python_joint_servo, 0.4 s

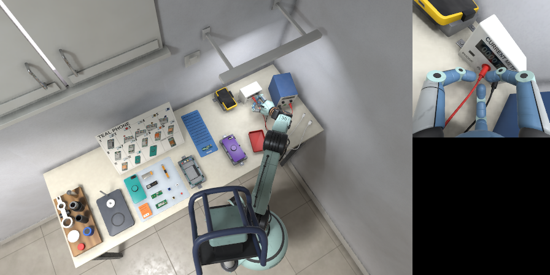R joints 58 48 83 98 53 -51, 488 -513 44, 87 -4 -49, 6 -98 19, 19, tips 0 -19 133, 15 9 133, -15 8 133. Torso joints 157. Base. Camera -10 294 1596, 29 -24 -92, -61 -79 1
arm.servo_j([1.020, 0.836, 1.450, 1.719, 0.922, -0.882])
arm.gripper.move(0.019)
arm.move_thumb(0.000, -0.019, 0.133)
arm.move_index(0.015, 0.009, 0.133)
arm.move_middle(-0.015, 0.008, 0.133)
torso.move(0.157)
base.move(0.000, 0.000, 0.000)

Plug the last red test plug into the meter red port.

arm.servo_j([1.068, 0.775, 1.501, 1.676, 0.957, -0.863])
arm.gripper.move(0.024)
arm.move_thumb(0.000, -0.019, 0.132)
arm.move_index(0.016, 0.009, 0.133)
arm.move_middle(-0.018, 0.010, 0.133)
